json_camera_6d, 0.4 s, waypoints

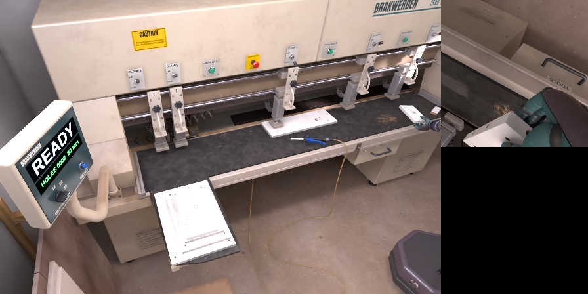R 1385 -194 2074, -5 -70 71, 5 71 70, 12, tips 16 33 124, 20 60 125, 4 60 125, -12 58 122, -28 56 108. Base. Camera 1327, 0 -77 -64
{"arm": {"position": [1.385, -0.194, 2.074], "rotation": [0.997, -0.072, 0.005, 0.048, 0.710, 0.703], "gripper": 0.012, "thumb": [0.016, 0.033, 0.124], "index": [0.020, 0.060, 0.125], "middle": [0.004, 0.060, 0.125], "ring": [-0.012, 0.058, 0.122], "little": [-0.028, 0.056, 0.108]}, "base": [0.000, 0.000, 0.000]}

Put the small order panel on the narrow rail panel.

{"arm": {"position": [1.385, -0.195, 2.073], "rotation": [0.997, -0.071, 0.005, 0.047, 0.707, 0.706], "gripper": 0.001, "thumb": [0.017, 0.066, 0.109], "index": [0.020, 0.042, 0.118], "middle": [0.005, 0.052, 0.121], "ring": [-0.012, 0.053, 0.120], "little": [-0.028, 0.056, 0.108]}, "base": [0.031, 0.045, 0.046]}
